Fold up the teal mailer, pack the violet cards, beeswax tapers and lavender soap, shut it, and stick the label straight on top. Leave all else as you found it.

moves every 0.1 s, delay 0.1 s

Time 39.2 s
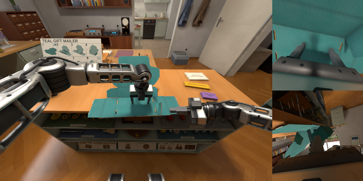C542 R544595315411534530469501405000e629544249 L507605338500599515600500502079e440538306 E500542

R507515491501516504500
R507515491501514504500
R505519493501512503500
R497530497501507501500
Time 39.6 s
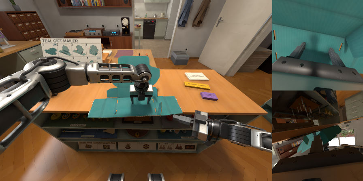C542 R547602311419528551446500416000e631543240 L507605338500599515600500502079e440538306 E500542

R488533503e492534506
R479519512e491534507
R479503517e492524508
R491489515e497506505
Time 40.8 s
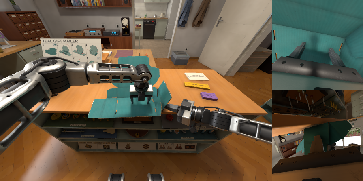C542 R535594325421528554444500417000e627552250 L507605338500599515600500502079e440538306 E500542

R522512491500491499500
R528516478498493497500
R523511470496495495500
R516500473496493491500
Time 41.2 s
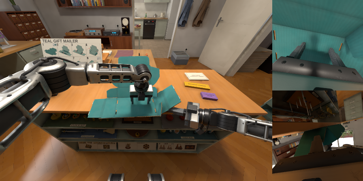C542 R543599319416531545452500412000e629546248 L507605338500599515600500502079e440538306 E500542

R512490478495491489500
R510487480494491488500
R506481486494489487500
R503472495494486484500
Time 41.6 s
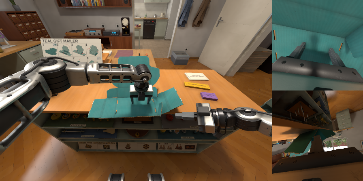C542 R548594309418547532464500407000e631538239 L507605338500599515600500502079e440538306 E500542

R502470500495487484500
R501481502497492489500
R500493502
R500498501499499499500
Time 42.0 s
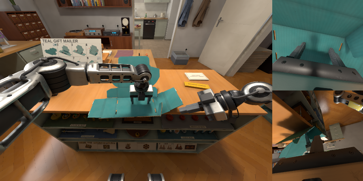C542 R549584308425564516479501402000e631536241 L508605338500599515600500502079e441538306 E500542

hold
hold
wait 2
R498500503499498499500
R495499507499495496500
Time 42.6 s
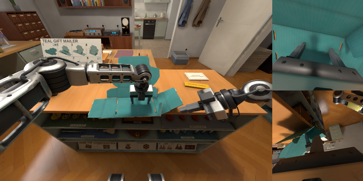C542 R549583308425564516480500402000e631536242 L507605338500599515600500502079e440538306 E500542

R494497512498493493500e495498527 Le499506500
R493495515497491490500e493494535
R493492518498491487500e489492540
R493490520498491484500e484486541
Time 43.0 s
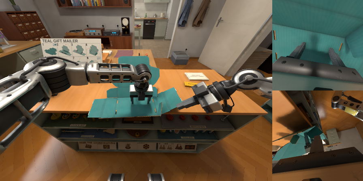C542 R546581313431572506490499400000e629535253 L507605338500599515600500502079e440538306 E500542

R495486521499493482500e480481542
R497483522500495481500e479479537
R499482520501496482500e479479531
R499484516501498484500e481478523
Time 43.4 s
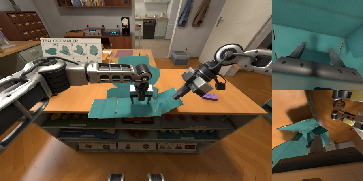C542 R544576321452588498501498400000e621528271 L507605338500599515600500502079e440538306 E500542

R500487512501500488500
R500492508501500493500
hold
R500500501
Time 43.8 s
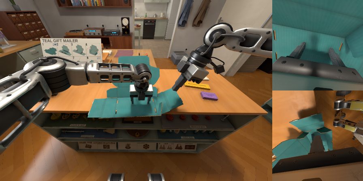C542 R544569327469595499502500400000e614520279 L508604338500599515600500502079e440538306 E500542

hold
hold
R500501501500500500540 L493492496498498499460
R500501501501497499540 L484474496497495498460
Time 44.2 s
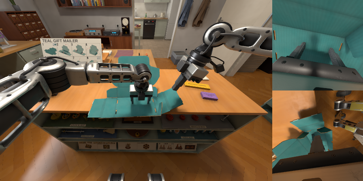C542 R544569327469595499502500400000e614520279 L507604337500599515600500503079e440538306 E500542

R499502503505482496540 L470460499496490494460
R499505506508465493540 L458461498494484491460
R498508508509458491537 L451468500492477489465
R495507509510457490500 L451475501491472487500
